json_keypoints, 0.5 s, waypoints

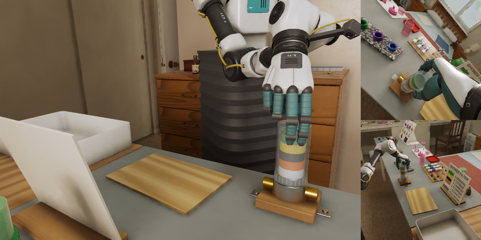R 588 -231 143, 0 0 -100, 81 -59 0, 55, tips 15 12 124, 24 81 125, 6 82 125, -10 40 66, -21 39 59. Camera 964 -538 296, -93 24 -27, 26 96 -5
{"arm": {"points": [587.9, -230.9, 263.2, 557.3, -209.3, 143.3, 617.8, -252.9, 143.2], "thumb": [14.8, 12.0, 124.4], "index": [23.6, 81.2, 125.4], "middle": [6.2, 82.0, 125.4], "ring": [-9.8, 39.9, 66.3], "little": [-21.0, 39.5, 59.2]}}

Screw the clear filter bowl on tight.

{"arm": {"points": [587.2, -230.9, 263.2, 569.2, -209.2, 143.3, 604.6, -252.3, 143.1], "thumb": [16.4, 25.6, 122.5], "index": [23.1, 72.7, 124.4], "middle": [6.3, 75.1, 123.4], "ring": [-9.8, 39.9, 64.3], "little": [-21.0, 39.5, 57.2]}}
